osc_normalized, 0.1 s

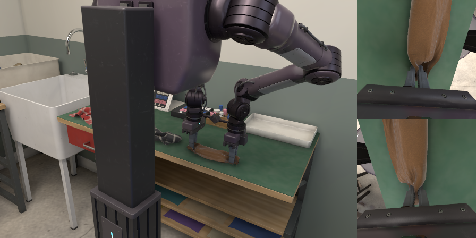R 368 -95 834, -1 0 -100, 100 5 -1, 8. L 365 89 836, 0 0 -100, -100 -5 0, 6. Base. Camera -565 -488 1404, 76 53 -38, 58 -81 2

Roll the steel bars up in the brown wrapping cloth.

[0.002, 0.000, 0.000, 0.000, 0.000, 0.000, 0.86, 0.000, 0.000, 0.000, 0.000, 0.000, 0.000, 0.93, 0.000, 0.000, 0.000]
